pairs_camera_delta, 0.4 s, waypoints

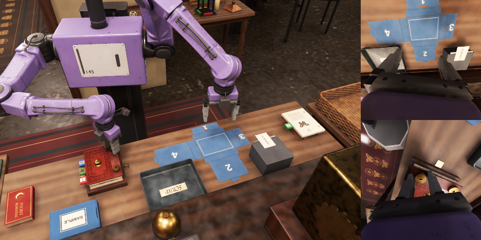R -265 106 1037, 0 72 69, 81 41 -42, 36. L 142 -13 976, 0 72 69, 100 -5 5, 94. Base. Camera 869, 0 -72 -69

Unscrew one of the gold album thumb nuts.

R: position x=+0 y=+0 z=+0 rotation rx=+0.1 ry=+44.3 rz=+42.5 | L: position x=+0 y=+0 z=+0 | base forward=+0 left=+0 turn_left=+0.0
